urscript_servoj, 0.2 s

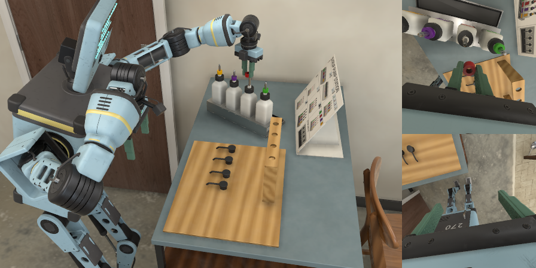R joints 133 41 -68 113 128 -115 85, 318 -181 433, 0 0 -100, 0 -100 0, 110. L joints 118 55 -86 58 -91 106 -118, 539 524 285, 0 -1 -100, 86 -51 1, 23. Torso joints 481. Base. Camera 724 -1072 1172, -19 78 -60, 98 22 -4
servoj([2.3212, 0.7112, -1.1935, 1.9677, 2.2253, -2.0102, 1.4795]) # right
rq_move(0) # right
servoj([2.0656, 0.9663, -1.4942, 1.0077, -1.5896, 1.8479, -2.0622]) # left
rq_move(202) # left
set_torso([0.481])
set_base([0.000, 0.000, 0.0000])

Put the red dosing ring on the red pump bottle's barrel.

servoj([2.0706, 0.9209, -1.5056, 0.8106, -1.6366, 1.8321, -2.2216]) # left
rq_move(213) # left
set_base([0.000, 0.000, -0.0001])
